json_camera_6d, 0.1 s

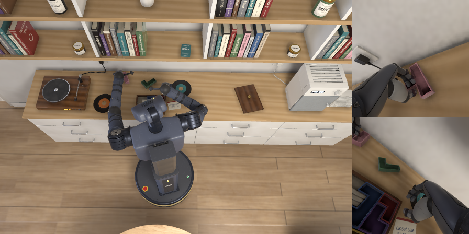R -88 -192 1988, 0 48 88, 2 -88 48, 25, tips 15 27 124, 23 67 125, 7 67 126, -10 40 66, -22 39 59. L -447 -315 2131, 0 43 90, 34 85 -40, 12, tips 15 -33 125, 24 -60 126, 6 -60 125, -10 -40 66, -21 -39 60. Base. Camera 1829, 0 -42 -91
{"right": {"position": [-0.088, -0.192, 1.988], "rotation": [-1.000, -0.023, 0.008, 0.024, -0.878, 0.479], "gripper": 0.025, "thumb": [0.015, 0.027, 0.124], "index": [0.023, 0.067, 0.125], "middle": [0.007, 0.067, 0.126], "ring": [-0.010, 0.040, 0.066], "little": [-0.022, 0.039, 0.059]}, "left": {"position": [-0.447, -0.315, 2.131], "rotation": [0.941, -0.305, 0.145, 0.338, 0.852, -0.400], "gripper": 0.012, "thumb": [0.015, -0.033, 0.125], "index": [0.024, -0.060, 0.126], "middle": [0.006, -0.060, 0.125], "ring": [-0.010, -0.040, 0.066], "little": [-0.021, -0.039, 0.060]}, "base": [0.000, 0.000, 0.000]}

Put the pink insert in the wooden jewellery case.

{"right": {"position": [-0.088, -0.192, 1.988], "rotation": [-1.000, -0.023, 0.008, 0.024, -0.878, 0.479], "gripper": 0.026, "thumb": [0.015, 0.027, 0.124], "index": [0.023, 0.067, 0.125], "middle": [0.007, 0.067, 0.126], "ring": [-0.010, 0.040, 0.066], "little": [-0.021, 0.039, 0.059]}, "left": {"position": [-0.447, -0.314, 2.134], "rotation": [0.941, -0.304, 0.146, 0.338, 0.853, -0.399], "gripper": 0.012, "thumb": [0.015, -0.034, 0.124], "index": [0.024, -0.059, 0.125], "middle": [0.006, -0.060, 0.125], "ring": [-0.010, -0.040, 0.066], "little": [-0.021, -0.039, 0.060]}, "base": [0.000, 0.000, 0.000]}
